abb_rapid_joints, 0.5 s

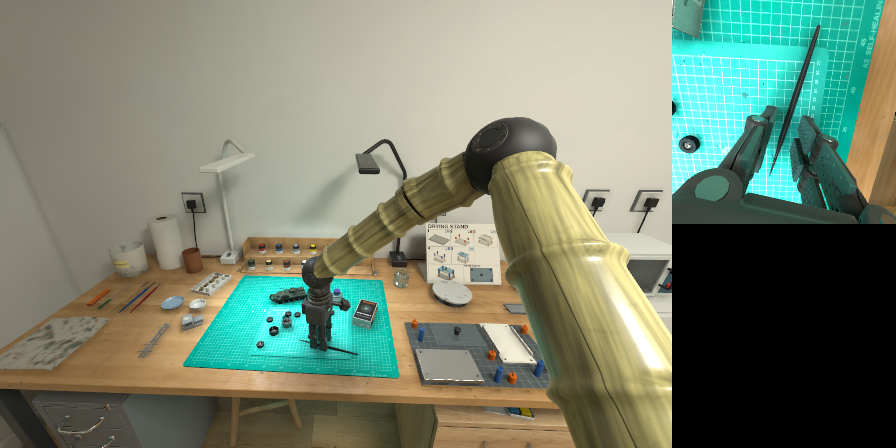R joints 127 14 33 103 -52 -46 170, 732 -67 32, 0 -1 -100, -90 44 0, 28. Torso joints 519. Base. Camera 144 -17 645, 91 -15 -38, -16 -99 0
MoveAbsJ [126.9,14.4,32.9,102.8,-52.3,-45.7,169.7], vmax, fine, tool0;
g_MoveTo 27.8;
Set_torso [518.9];
Set_base [0.0,0.0,0.0];

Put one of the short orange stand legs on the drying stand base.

MoveAbsJ [131.9,18.2,27.7,104.1,-47.9,-46.2,145.5], vmax, fine, tool0;
g_MoveTo 28.0;
Set_torso [520.1];
